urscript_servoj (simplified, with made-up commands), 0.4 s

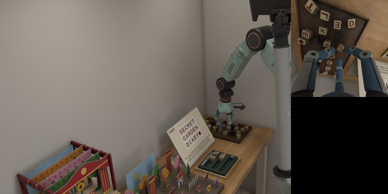R joints -7 35 104 -1 33 -99, 477 59 63, 0 1 -100, -29 96 0, 28, tips 0 -22 147, 19 11 146, -19 11 147. Torso joints 287. Base. Camera -822 1017 943, 86 -33 -39, -40 -91 -10
servoj([-0.1146, 0.6193, 1.8197, -0.0173, 0.5758, -1.7317])
rq_move(205)
set_thumb([0.000, -0.022, 0.147])
set_index([0.019, 0.011, 0.146])
set_middle([-0.019, 0.011, 0.147])
set_torso([0.287])
set_base([0.000, 0.000, 0.0000])

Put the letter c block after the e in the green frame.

servoj([-0.1152, 0.6433, 1.8174, -0.0201, 0.5536, -1.7281])
set_index([0.020, 0.011, 0.146])
